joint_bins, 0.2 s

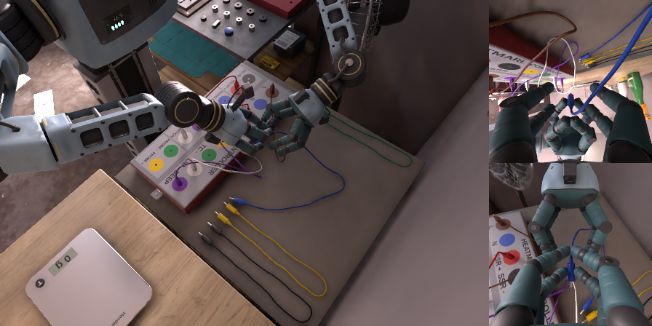R joints 99 43 -109 117 -111 35 -73, 491 -7 146, 39 56 -73, 89 -42 15, 0, tips 19 -6 131, 19 6 131, -19 13 131, -19 -11 131. L joints 88 28 -112 66 -16 66 -22, 505 16 124, -30 -81 -50, 89 -42 15, 50, tips 19 35 131, 19 -31 131, -19 -32 131, -19 32 131. Torso joints 732. Base. Camera 745 -328 751, -34 35 -87, 77 64 -4

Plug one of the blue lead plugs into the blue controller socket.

128 128 128 128 128 128 128 0 128 128 128 128 128 128 128 128 128 128 128 128 128 128 128 128 128 127 128 63 128 126 127 128 128 127 128 129 127 128 127 127 128 128 128 128
